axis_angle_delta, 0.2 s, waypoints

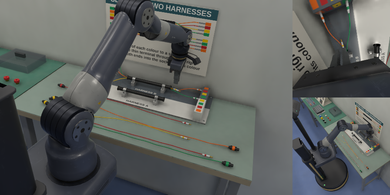R 660 -107 80, 14 2 -99, -98 -11 -14, 10. Base. Camera -381 -430 691, 76 34 -55, 44 -89 6

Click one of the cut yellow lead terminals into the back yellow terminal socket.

position: 0.2 -0.4 -3.0; rotation: 0.95 -0.07 0.31 9.0
base: 0.0 0.0 0.1
